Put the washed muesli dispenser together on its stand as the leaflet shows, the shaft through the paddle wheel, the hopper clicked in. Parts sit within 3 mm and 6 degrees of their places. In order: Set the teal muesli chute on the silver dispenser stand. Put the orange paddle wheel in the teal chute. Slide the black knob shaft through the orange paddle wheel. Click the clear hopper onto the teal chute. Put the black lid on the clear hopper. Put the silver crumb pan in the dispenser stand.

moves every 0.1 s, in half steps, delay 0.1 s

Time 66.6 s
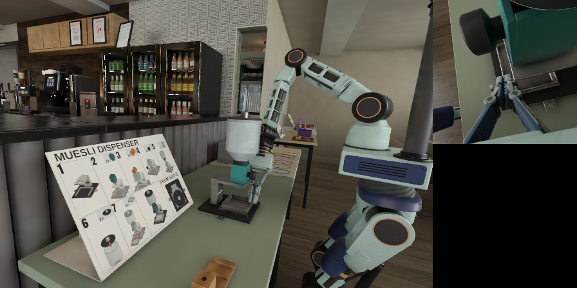C510 R541585442478586454409499541002e588446499

R500498500
R502486506
R506474514
R511456524
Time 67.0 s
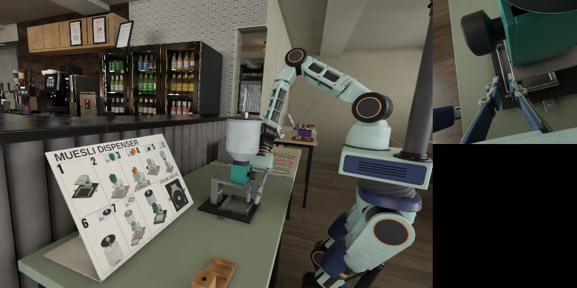C510 R541584443479586454409499541018e588445499

R517442529
R523426537
R531414539500500500540
R545412530498500500540e574420449
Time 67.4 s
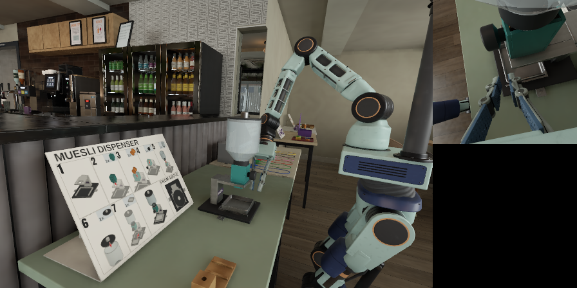C510 R545571449478586455409498541018e597432494

R559422514498500498540e574430445
R565462480500500498540e553458468
R562504452e526488499
R544522452498498500500e505508520
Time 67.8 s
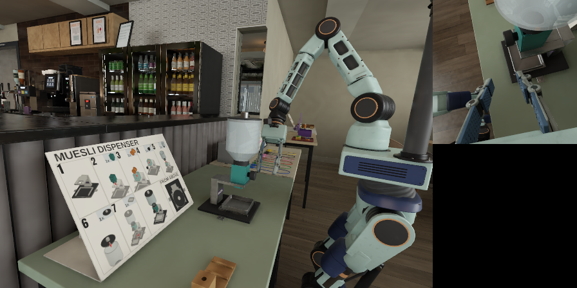C510 R556556452478587455409498542058e612418485

R525520469e497514522
R510512486e494510514
Re496504504
hold
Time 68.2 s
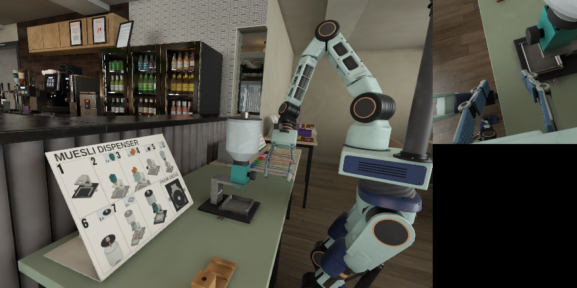C510 R563560444478586454409499541070e613420489

hold
hold
hold
hold
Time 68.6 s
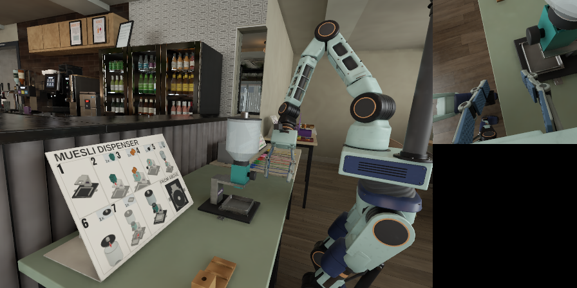C510 R563560444478586454409499541070e613420489

hold
hold
hold
hold
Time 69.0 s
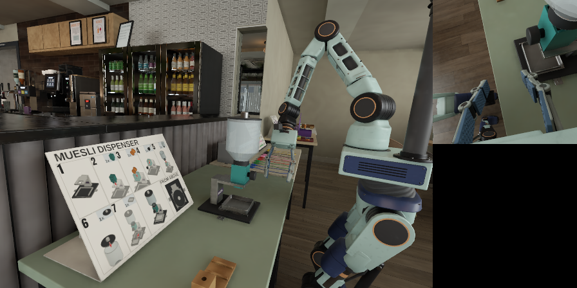C510 R563560444478586454409499541070e612420488

done
